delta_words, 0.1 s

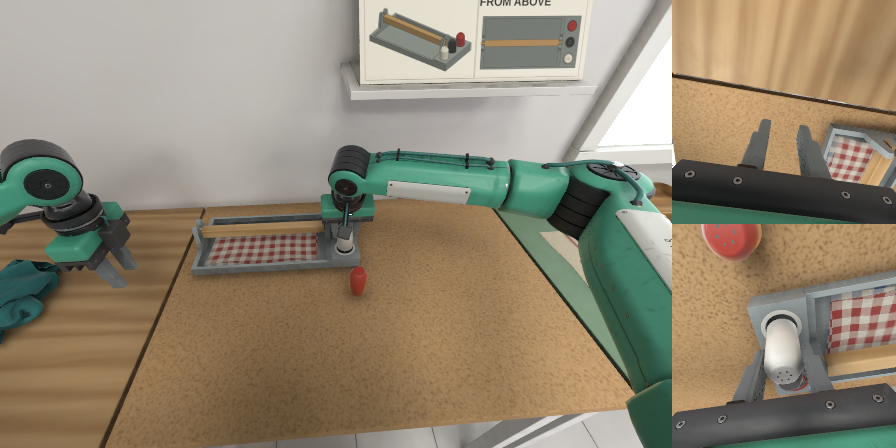R 23 470 495, -2 97 26, -100 0 -8, 37. L -383 405 318, 0 100 0, -7 0 100, 30. Base. Head -4 42. Camera 556, 0 67 74, 100 0 0

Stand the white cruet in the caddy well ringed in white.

R down 17 near 1 close 9 L right 0 B500500500 E499500
